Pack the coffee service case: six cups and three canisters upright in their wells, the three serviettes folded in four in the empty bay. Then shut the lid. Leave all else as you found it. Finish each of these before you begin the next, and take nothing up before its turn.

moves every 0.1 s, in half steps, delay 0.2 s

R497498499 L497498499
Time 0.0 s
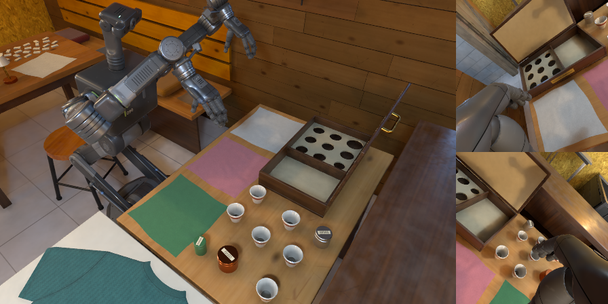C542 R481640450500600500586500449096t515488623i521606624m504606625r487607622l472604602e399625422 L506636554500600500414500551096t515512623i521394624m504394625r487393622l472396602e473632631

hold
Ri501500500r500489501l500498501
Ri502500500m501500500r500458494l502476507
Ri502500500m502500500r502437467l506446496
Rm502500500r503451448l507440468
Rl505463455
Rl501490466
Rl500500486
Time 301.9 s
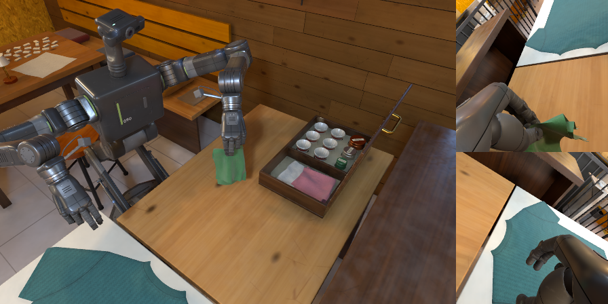C542 R401673378504600504567501425044t515517624i524576625m506576625r490540566l478539560e308646412 L497667437499600499493501600000t515462625i518448625m506452626r490457556l478458551e506630539

L561490528500470500500
L559492529502470499500
L559494529502470499500e498488519
L562494532502470499500
L565494533500472500500
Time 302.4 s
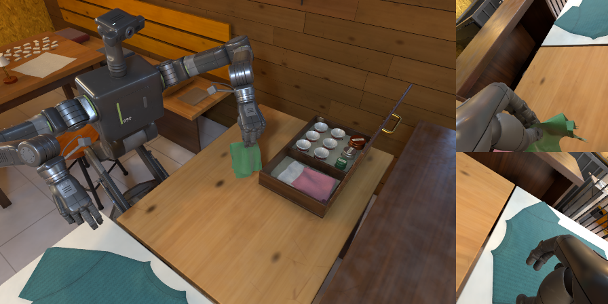C542 R401673378504600505567501425044t515517624i524576625m506576625r490540566l478539560e308646412 L512664444499600499468500595000t515462625i518448625m506452626r490457556l478458551e507629545

L567500532500472500500
L567502532500474500500
L564504531500474500500
L561504530499476498500
L556504528499478498500e502502508
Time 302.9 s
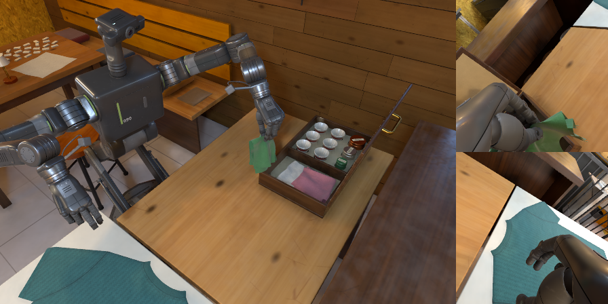C542 R401673378504600505567501425044t515517624i524576625m506576625r490540566l478539560e308646412 L530665452499600500443500582000t516462625i518448625m506452626r490457556l478458551e507629550

L552506526500478500500e499496503
L547504524500480500500
L541504520500484500500
L536504520500486500500
L533504517500486500500
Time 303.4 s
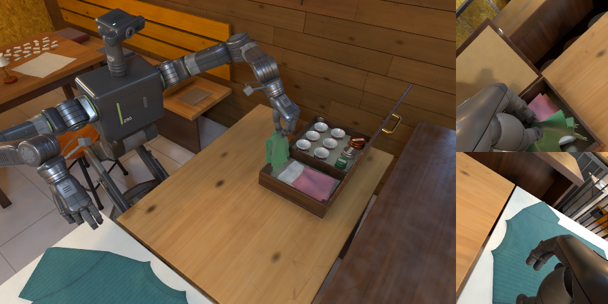C542 R401673378504600505567501425044t515517624i524576625m506576625r490540566l478539560e308646412 L543666457499600500430500571000t516462625i518448625m506453625r490457556l478458551e508629552

L525502515499488498500
L521502512500490500500
L516502510500494500500
L512500507500496500500
hold
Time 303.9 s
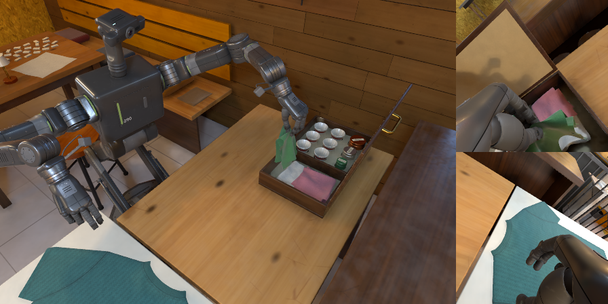C542 R401673378504600505567501425044t515517624i524576625m506576625r490540566l478539560e308646412 L550667461499600499422500563000t516462625i518448625m506453625r490457556l478458551e508630552

L502498504
hold
hold
hold
hold
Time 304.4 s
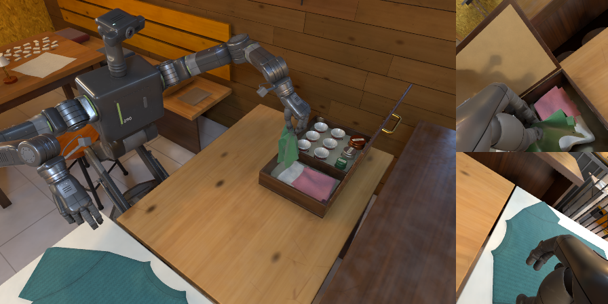C542 R401673378504600505567501425044t515517624i524576625m506576625r490540566l478539560e308646412 L552668462499600500421500561000t516462625i518448625m506453625r490457556l478458551e508630552

hold
hold
hold
hold
hold
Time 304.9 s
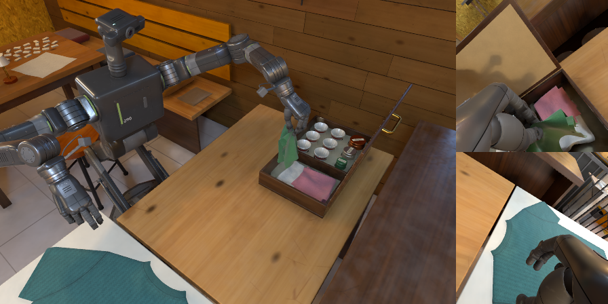C542 R401673378504600505567501425044t515517624i524576625m506576625r490540566l478539560e308646412 L552668462499600500421500561000t516462625i518448625m506453625r490457556l478458551e508630552

hold
L501504502501500502500
L502512499
L504520498504500503500
L505524497504500505500
L507530497505500506500
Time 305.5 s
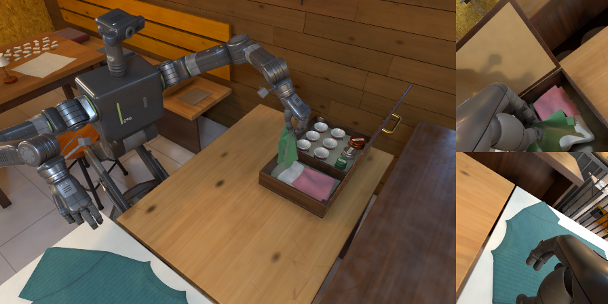C542 R401673378504600505567501425044t515517624i524576625m506576625r490540566l478539560e308646412 L552670462498600500421499561000t516462625i518448625m506453625r490457556l478458551e508631551

L510534493505500506500
L513536489504500505500
L516536488504500503500
L519532489e500514473
L520532486e499510470
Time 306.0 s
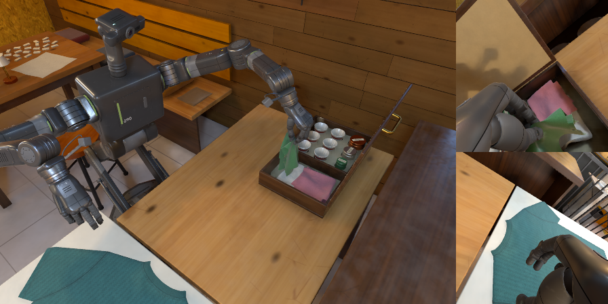C542 R401673378504600505567501425044t515517624i524576625m506576625r490540566l478539560e308646412 L555678459494600505421492561000t516462625i518448625m506453625r490457556l478458551e509636545

L522530485500498500500e499516465
L522530485e500520462
L524528486
L524530486498500496500
L523524484496500495500
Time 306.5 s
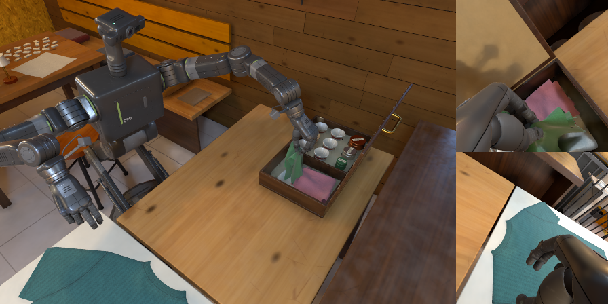C542 R401673378504600504567500425044t515517624i524576625m506576625r490540566l478539560e308645412 L560686456493600506421491561000t516462625i518448625m506453625r490457556l478458551e509638539

L523526484495500494500
L526526485495500494500
L523524484496500495500
L515514490496500497500
hold
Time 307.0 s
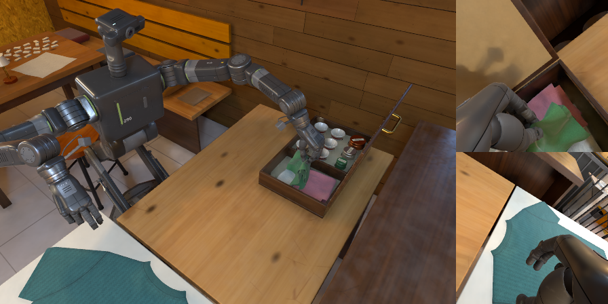C542 R401673378504600505567501425044t515517624i524576625m506576625r490540566l478539560e308646412 L566693451496600503421495561000t516462625i518448625m506453625r490457556l478458551e508644533

hold
hold
hold
hold
L504502498499504498500
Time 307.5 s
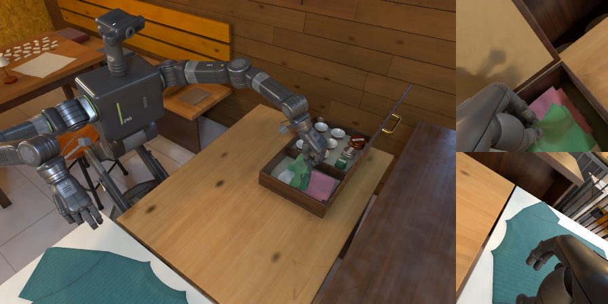C542 R401673378504600505567501425044t515517624i524576625m506576625r490540566l478539560e308646412 L568695450498600502421497561000t516462625i518448625m506453625r490457556l478458551e508646530

L509504496499506498500
L514508491496508497500
L517510489496510495500
L518514487495512494500
L520516486495512494500
L521518488495512494500
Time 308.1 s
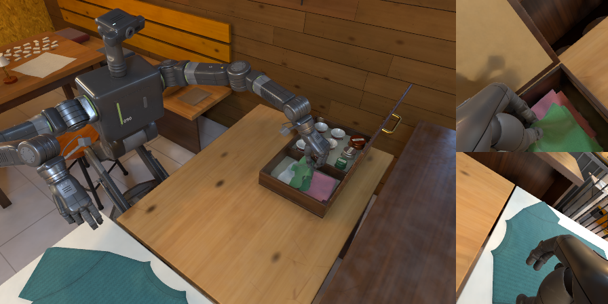C542 R401673378504600505567501425044t515517624i524576625m506576625r490540566l478539560e308646412 L571697448500600500424499565000t516462625i518448625m506453625r490457556l478458551e507649528

L519520489493512495500
L516520492492512493500
L514520493492510493500
L513520496495508494500
L509520496496506495500
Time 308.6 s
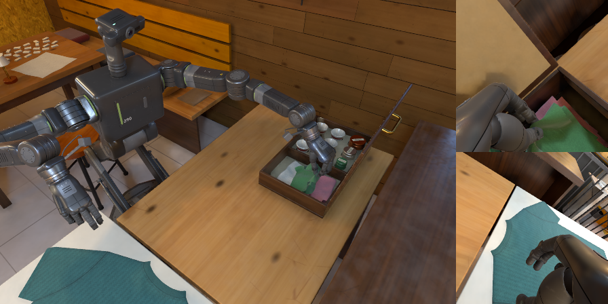C542 R401673378504600505567501425044t515517624i524576625m506576625r490540566l478539560e308646412 L576702444504600495432507573000t516462625i518448625m506453625r490457556l478458551e505655522

L505518497496504497500
L504514500496504497500
L503512501
L503508501496502497500
hold
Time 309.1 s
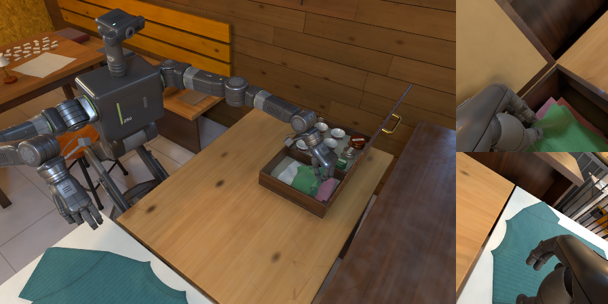C542 R401673378504600505567501425044t515517624i524576625m506576625r490540566l478539560e308646412 L579707442508599491436512576000t516462625i518448625m506453625r490457556l478458551e503660518

hold
L497498504
hold
hold
hold
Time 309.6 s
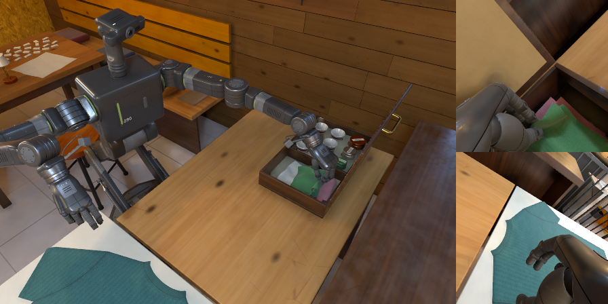C542 R401673378504600505567501425044t515517624i524576625m506576625r490540566l478539560e308646412 L579709442509599490437513576000t516462625i518448625m506453625r490457556l478458551e503661518

hold
hold
L495498504
hold
L497496504
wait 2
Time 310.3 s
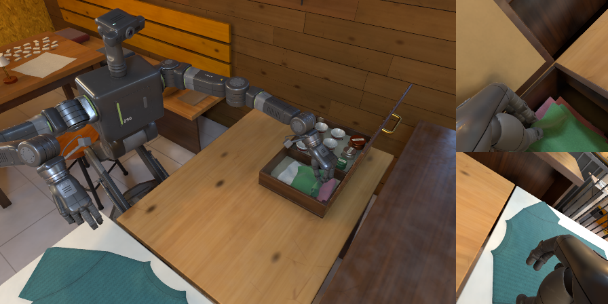C542 R401673378504600505567501425044t515517624i524576625m506576625r490540566l478539560e308646412 L579709442509599490437513576000t516462625i518448625m506453625r490457556l478458551e504661519

hold
L498500505501500502500t502472487i502514494m499511493r500500501l500500501
Lt501488494i503504497m500497498r500502503l500500503
L499502503t499507499i503489500m501485500r500501505l501502506
Lt497514500i501485501m500483500r500501505
L497500504t497517501i501483501m500481501l500501503
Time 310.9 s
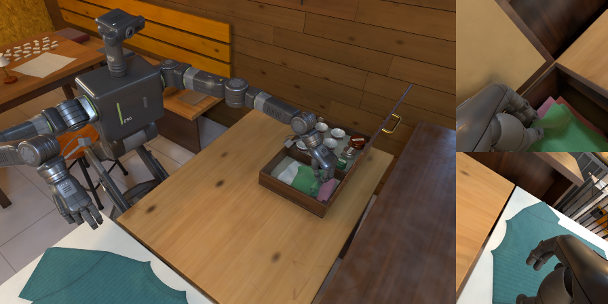C542 R401673378504600505567501425044t515517624i524576625m506576625r490540566l478539560e308646412 L579709442508599490437513576000t518461625i523448625m506452625r490458557l478458552e503661518

L496498506t499510500i501491500m500490500r500500502l500500502
L496494506t500503500i500497499m500496500r500500502
L496490506r500500502l500500502
L495484504t500499500i500501500m500501500r500500502
L497478504
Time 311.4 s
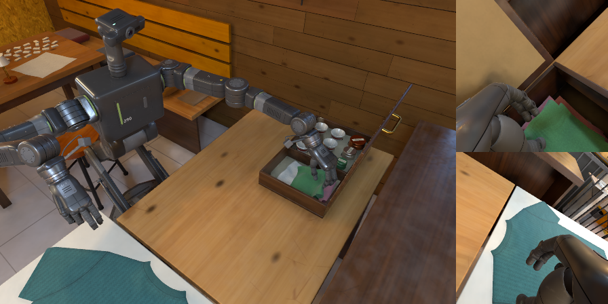C542 R401673378504600505567501425044t515517624i524576625m506576625r490540566l478539560e308646412 L579709442508599490437512576031t515476624i524430625m506430625r490459563l478460558e504661519

L497466504r500501501l501501501
L495456504r500501501
L493446508
L486438509e510460526
L477432516501494502500
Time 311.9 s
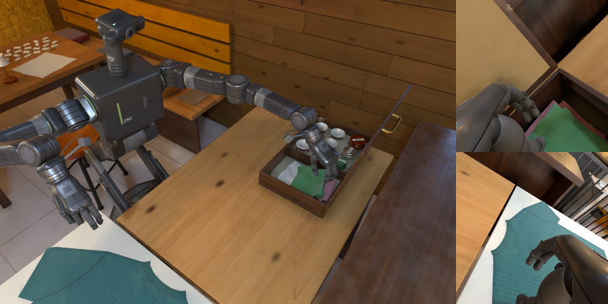C542 R401673378504600505567501425044t515517624i524576625m506576625r490540566l478539560e308646412 L579703442508599490437513576029t515475624i524431625m506431625r490460565l479461560e505657521

L466432521502486504500
L458438527504482503500
L453448532504482503500
L451460533505486506500
L455470531506488508500
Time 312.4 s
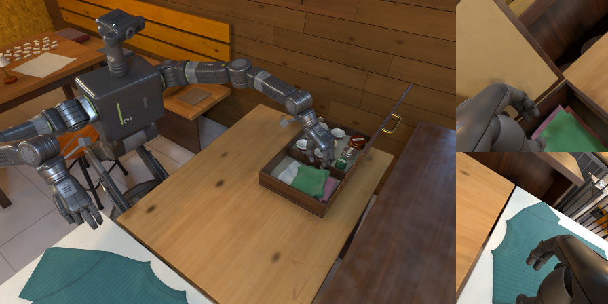C542 R401673378504600505567501425044t515517624i524576625m506576625r490540566l478539560e308646412 L572687446508599492431511572029t515475624i524431625m506431625r490460566l479461560e508645533

L459478526506492508500
L461482526506492508500e498476523
L465484524505494506500e499476521
L470486521504496505500
L477492518503496505500
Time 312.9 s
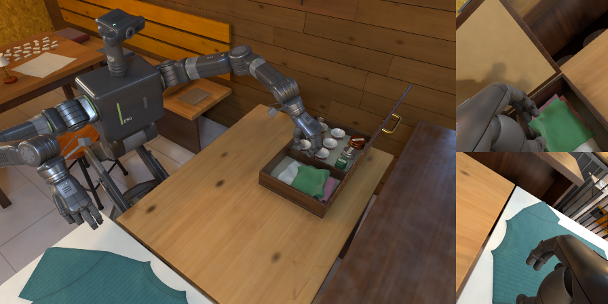C542 R401673378504600505567501425044t515517624i524576625m506576625r490540566l478539560e308646412 L561681453503600498424504565029t515475624i524431625m506431625r490460566l479461560e509637543

L484492512502496504500
L490494507
L495496504
hold
hold
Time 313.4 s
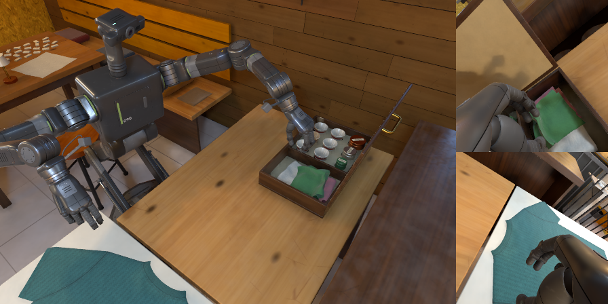C542 R401673378504600505567501425044t515517624i524576625m506576625r490540566l478539560e308646412 L556678457500600500421500562029t515475624i524431625m506431625r490460566l479461560e509634546

hold
hold
hold
L500498500
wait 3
L505504502500498500500t500503500i500497500m500497500
L513512500500494500500t500509500i500491500m500491500
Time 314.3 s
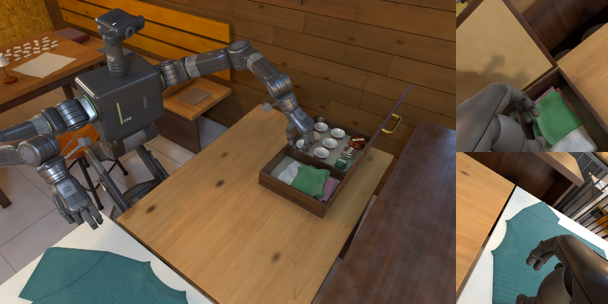C542 R401673378504600505567501425044t515517624i524576625m506576625r490540566l478539560e308646412 L556678456500600500422500562029t515475624i524431625m506431625r490460566l479461560e509634546

L523522498500492500500t500514500i500486500m500486500
L529528495500490500500t500512500i500488500m500488500
L533532495500488500500
L535534494500486500500
L536536496500486500500
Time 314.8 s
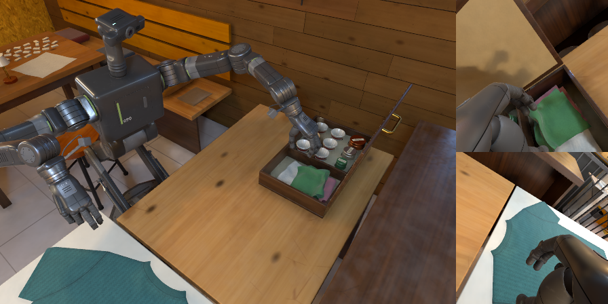C542 R401673378504600505567501425044t515517624i524576625m506576625r490540566l478539560e308646412 L562684455500600500417499556059t515490624i524416625m506416625r490460566l479461560e509638541

L535538494500486500500
L535538494499486498500
L531538496499488498500
L526544498500492500500
L521546501e494524478
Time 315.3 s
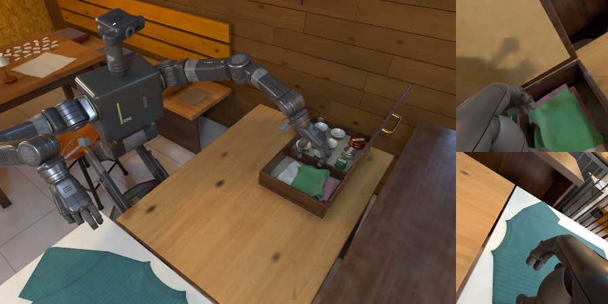C542 R401673378504600505567501425044t515517624i524576625m506576625r490540566l478539560e308646412 L571694453500600500411499546060t515490624i524416625m506416625r490460566l479461560e508644532

L517546503
L515542508
L514538511
L513532514
L514524515
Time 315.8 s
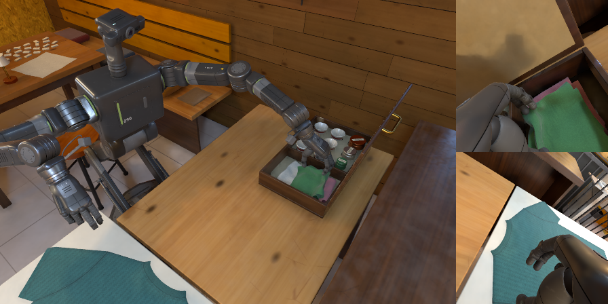C542 R401673378504600505567501425044t515517624i524576625m506576625r490540566l478539560e308646412 L575705453499600501411499545060t515490624i524416625m506416625r490460566l479461560e508649529

L512518516
L511510514
L508506512
hold
L500498504
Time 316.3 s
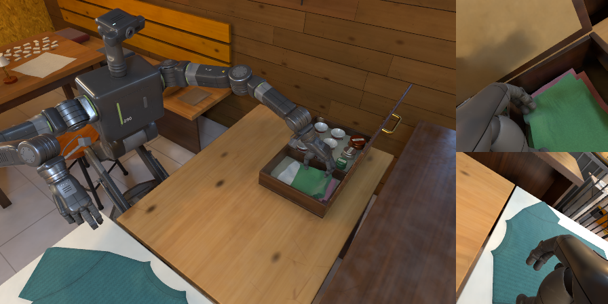C542 R401673378504600505567501425044t515517624i524576625m506576625r490540566l478539560e308646412 L579711457499600501411499545060t515490624i524416625m506416625r490460566l479461560e508654530

hold
hold
L499486503t500493500i500506500m500505500
L497474504499500498500i500511500m500511500
L495456503i500506500
L492444502t500496500i500505500m500505500
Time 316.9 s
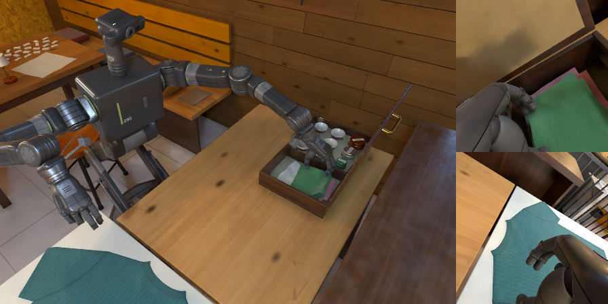C542 R401673378504600505567501425044t515517624i524576625m506576625r490540566l478539560e308646412 L579709457499600501411499545054t515487624i524419625m506419625r490460566l479461560e508653530

L483428502497504499500t500496500m500502500
L472422502497508499500e502456528
L459416502499514498500t500495499i500503499m500503499e501450535
L447416501499518498500t501485497i499509498m500508498r500500498l500500498e500452540
L445416500499520498500t500498500i500501500m500501500r500500501l500500499e497456539
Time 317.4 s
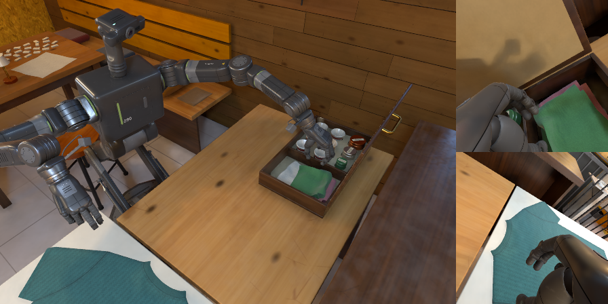C542 R401673378504600505567501425044t515517624i524576625m506576625r490540566l478539560e308646412 L575694457501600499412501548039t515481624i524427625m506427625r490460566l479461560e509646535

L451420499496520497500t500504501i500497501m500497501r500500501l500500501
L469450500l500500501
L487480502
hold
hold
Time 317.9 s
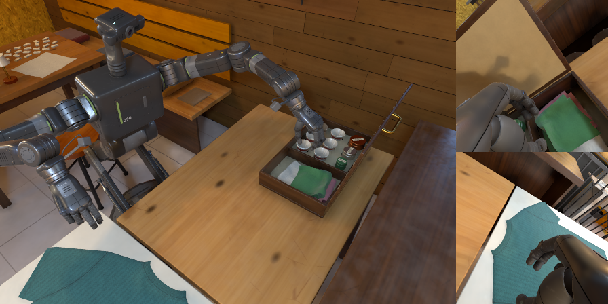C542 R401673378504600505567501425044t515517624i524576625m506576625r490540566l478539560e308645412 L564677457503600498420504559037t515479624i523427625m506427625r490460566l479461560e509635544

hold
L487458500497504495500
L478422495493506490500
L476398492491504486500
L483402493489500486500e486460507
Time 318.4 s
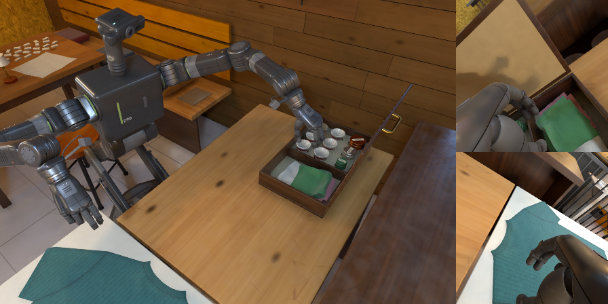C542 R401673378504600505567501425044t515517624i524576625m506576625r490540566l478539560e308645412 L563672456505600496421506561037t515479624i523427625m506427625r490460566l479461560e509635544

L488406488489498486500e483460502
L489410492489498486500e485464501
L489416492489500487500
L490426494491500486500
L492436493493500490500
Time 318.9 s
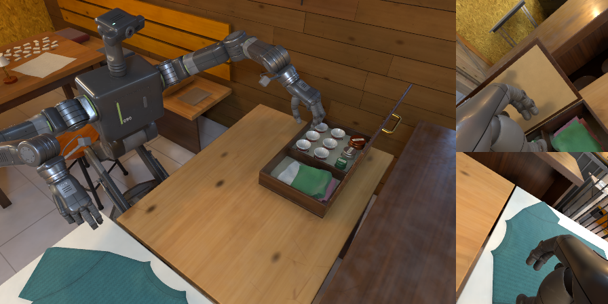C542 R401673378504600505567501425044t515517624i524576625m506576625r490540566l478539560e308645412 L559649453517598487422521559037t515479624i523427625m506427625r490460566l479461560e505625546

L493442495493500490500
L495452498494498492500
L495458498495498494500
L496468500496500495500
L496478500
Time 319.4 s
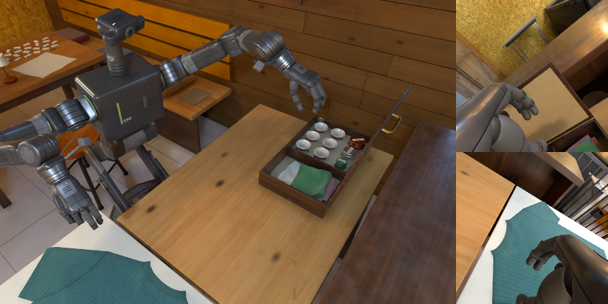C542 R401673378504600505567501425044t515517624i524576625m506576625r490540566l478539560e308646412 L558633450526595481424532557037t515479624i523427625m506427625r490460566l479461560e502620545

L499488503
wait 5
L500498504
hold
hold
hold
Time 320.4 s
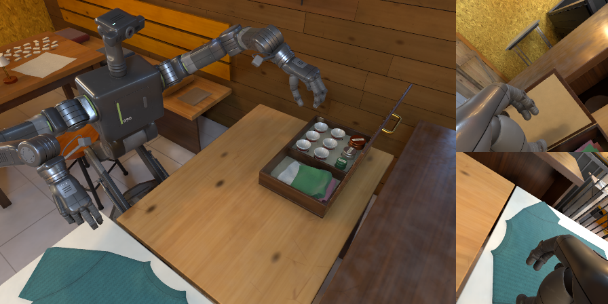C542 R401673378504600505567501425044t515517624i524576625m506576625r490540566l478539560e308646412 L557630450527594480425533557037t515479624i523427625m506427625r490460566l479461560e502619545

B504502500
B514506499
B528512498
B541518497
B550521497
B553523497
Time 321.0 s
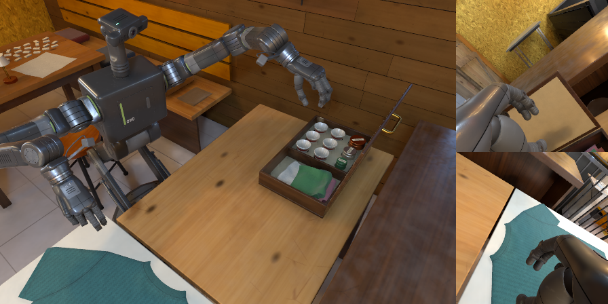C542 R409673375505600504566500425044t515517624i524576625m506576625r490540566l478539560e318645408 L566629446527594480426534557037t515479624i523427625m506427625r490460566l479461560e512619540

B549521498
L493492503499500498500 B541518498
B528512498
B513506499
hold
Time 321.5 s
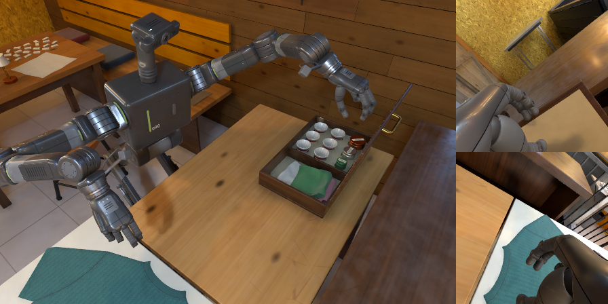C542 R432674365504600505566501425044t515517624i524576625m506576625r490540566l478539560e337646400 L590631435526594480426533558037t515479624i523427625m506427625r490460566l479461560e532619531

hold
hold
hold
hold
hold
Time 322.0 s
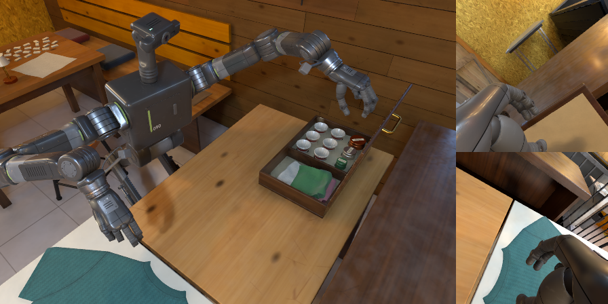C542 R431673365505600504566500424044t515517624i524576625m506576625r490540566l478539560e339646399 L589629435527594479426534558037t515479624i523427625m506427625r490460566l479461560e535619531

hold
hold
hold
hold
L509502496
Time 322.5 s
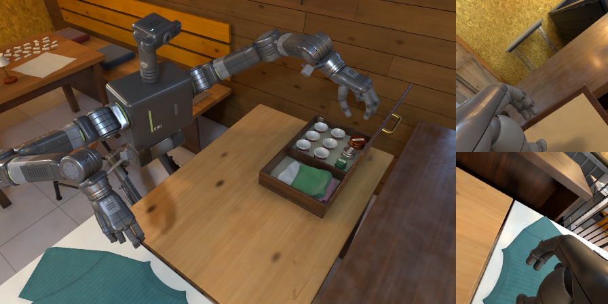C542 R432673364504600505566501425044t515517624i524576625m506576625r490540566l478539560e340646399 L590630434527594480426534558037t515479624i523427625m506427625r490460566l479461560e536619530

L519504489
L529506477
L535510472
L541516469
L540524472
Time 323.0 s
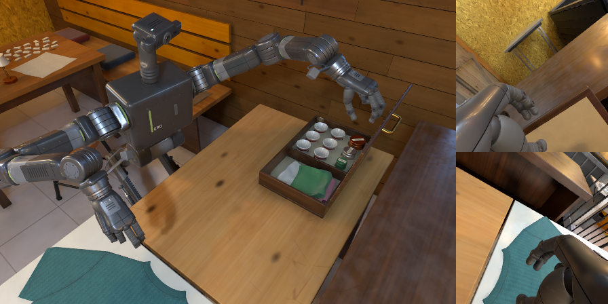C542 R432673364504600504566501424044t515517624i524576625m506576625r490540566l478539560e340646399 L595632430527594480426534558037t515479624i523427625m506427625r490460566l479461560e535621523

L530534479
L518540487
L509538496497500499500
L503534501
L500524504
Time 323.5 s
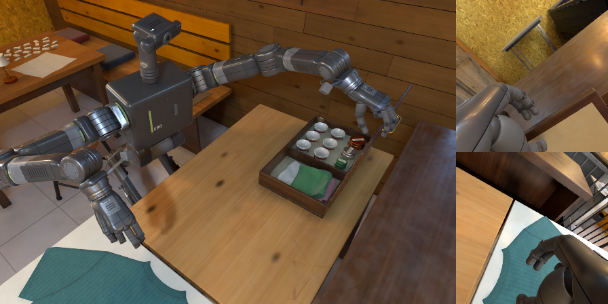C542 R432673364504600505566501424044t515517624i524576625m506576625r490540566l478539560e340646399 L602640424527594479426534558037t515479624i523427625m506427625r490460566l479461560e535626515

L500518504
hold
L500502504
Le496492497
hold
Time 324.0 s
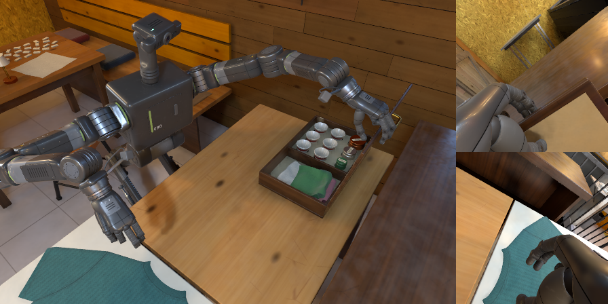C542 R432673364504600505566501425044t515517624i524576625m506576625r490540566l478539560e340646399 L602645424527594479426534558037t515479624i523427625m506427625r490460566l479461560e537628517

hold
hold
Lt500494500i500506500m500505500
L499498503500498500500i500510500m500510500
Lt500495500i500505500m500505500
L497498504t500495500i500505500m500505500
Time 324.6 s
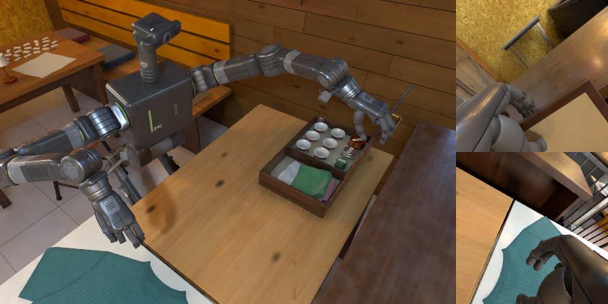C542 R432673364504600505566501424044t515517624i524576625m506576625r490540566l478539560e340646399 L602645424527594479426534558035t515478624i523428625m506428625r490460566l479461560e536627518

L497498504t500496500m500503500
L496498506t500498500i500501500m500501500
L495496507t500493498i500504499m500503499r500500499l500500499
L493496508t500498500i500501500m500501500r499500500l501500500
L492496511t500495499i500504499m500503499r500500499
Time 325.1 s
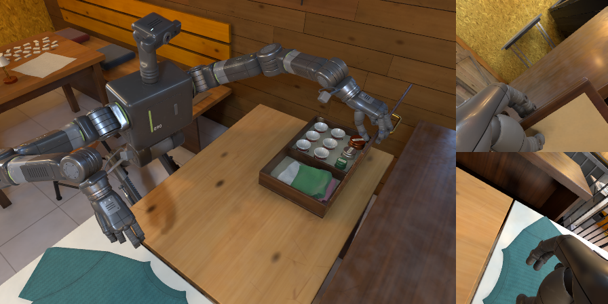C542 R432673364504600505566501424044t515517624i524576625m506576625r490540566l478539560e340645399 L601645424527594479425534557019t515471624i523437626m506437625r490460566l479461560e536627518

L490496512499500498500t501490497i499506498m500505498r500500497l500500498
L488496512t500502500i500499500m500500501r500500501l500500501
L485496514m500498501r500500501l500500501
L482496518497500499500t499506502
L481496520t500502501
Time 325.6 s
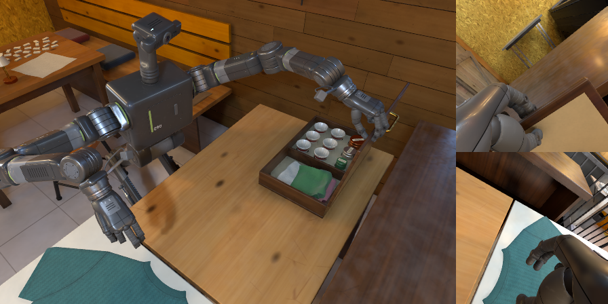C542 R432673364504600505566501425044t515517624i524576625m506576625r490540566l478539560e340646399 L599644426528594479426535557012t515466623i523439625m506438625r490460565l479461559e537626522

L479496521
L477496520
L477496520499500498500
L475498521m500501500
L476498523i500501500
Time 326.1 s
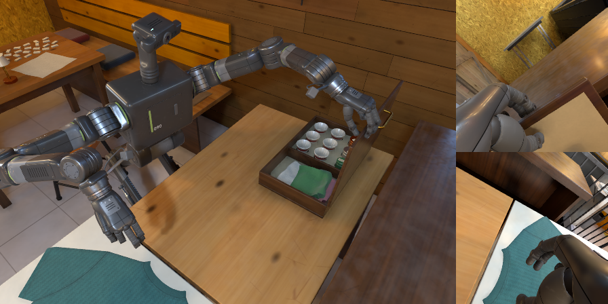C542 R432673364504600505566501425044t515517624i524576625m506576625r490540566l478539560e340646399 L594644430529593478426536557018t515469624i524437625m506437626r490460566l479461560e538625529

L474500524499502498500m500502499
L474500524
L474502524497500499500m500501500e501496529
L477502522e499494525
L478502519497500499500
